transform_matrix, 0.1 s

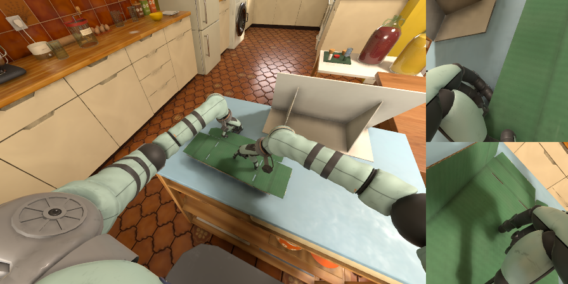R 492 106 11, -1 -1 -100, 19 98 -1, 58, tips 11 -8 103, 14 88 104, 5 37 62. L 607 207 4, -14 10 -98, -80 58 17, 25, tips 13 -10 91, 14 -60 91, 5 -37 62. Base. Camera 141 37 544, 56 33 -76, 44 -90 -7
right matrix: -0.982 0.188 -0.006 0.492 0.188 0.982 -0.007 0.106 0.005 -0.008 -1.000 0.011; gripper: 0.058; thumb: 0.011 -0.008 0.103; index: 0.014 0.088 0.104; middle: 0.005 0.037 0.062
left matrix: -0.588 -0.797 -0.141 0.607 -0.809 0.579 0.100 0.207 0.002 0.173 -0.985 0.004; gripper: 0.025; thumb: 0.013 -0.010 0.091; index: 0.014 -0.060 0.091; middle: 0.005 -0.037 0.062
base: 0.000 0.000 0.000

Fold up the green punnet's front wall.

right matrix: -0.979 0.201 -0.013 0.494 0.202 0.978 -0.053 0.102 0.002 -0.055 -0.999 -0.003; gripper: 0.043; thumb: 0.013 -0.005 0.103; index: 0.011 0.073 0.106; middle: 0.005 0.037 0.063
left matrix: -0.587 -0.797 -0.141 0.599 -0.809 0.579 0.101 0.208 0.001 0.173 -0.985 0.002; gripper: 0.029; thumb: 0.013 -0.010 0.090; index: 0.012 -0.068 0.091
